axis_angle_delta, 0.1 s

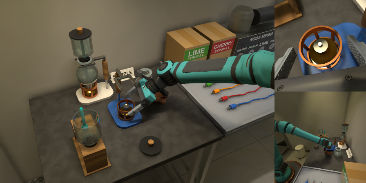R 754 108 76, 42 65 -63, 84 -54 0, 97. Camera 201 623 811, 53 -54 -66, -71 -70 0

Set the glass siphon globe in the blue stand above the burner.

position: -1.5 -3.2 1.5; rotation: -0.39 0.17 -0.91 2.8
